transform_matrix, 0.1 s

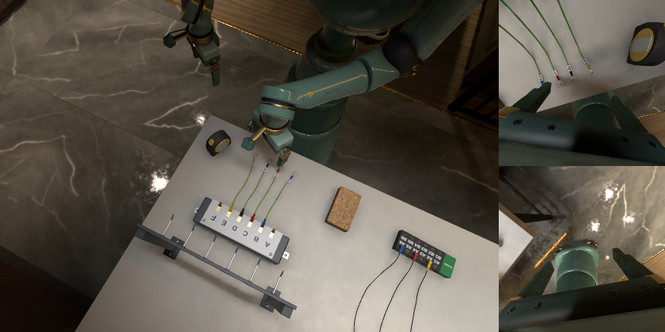R 390 -132 74, 0 0 -100, 0 -100 0, 110. L 369 184 75, 0 0 -100, 0 -100 0, 110. Base. Camera 610 431 802, -21 -29 -93, -85 53 3
right matrix: 1.000 0.000 -0.001 0.390 0.000 -1.000 0.000 -0.132 -0.001 0.000 -1.000 0.074; gripper: 0.110
left matrix: 1.000 0.000 -0.001 0.369 0.000 -1.000 0.000 0.184 -0.001 0.000 -1.000 0.075; gripper: 0.110
base: 0.000 0.000 0.000

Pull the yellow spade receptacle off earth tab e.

left matrix: 0.997 0.062 0.038 0.381 0.061 -0.998 0.020 0.191 0.039 -0.018 -0.999 0.085; gripper: 0.070
